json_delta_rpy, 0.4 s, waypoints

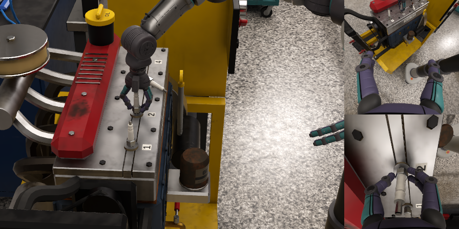R 329 -449 23, 4 -3 -100, -67 74 -5, 20, tips 0 -16 96, 8 14 97, -8 15 97. L 327 62 253, -2 -76 -65, -100 2 1, 83, tips 0 50 96, 8 -49 97, -8 -49 97. Camera 1011 414 789, -55 -60 -58, -74 67 1

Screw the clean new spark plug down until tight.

{"right": {"position": {"x": 0.2, "y": 0.4, "z": -0.3}, "rotation": {"roll": 0.6, "pitch": -0.3, "yaw": -12.6}, "grip": 0.00, "thumb": {"thumb_x": 0.0, "thumb_y": 23.6, "thumb_z": -12.4}, "index": {"index_x": 0.0, "index_y": -19.3, "index_z": -8.3}, "middle": {"middle_x": 0.0, "middle_y": -18.7, "middle_z": -7.7}}, "left": {"position": {"x": 0.1, "y": 0.1, "z": 0.0}}}
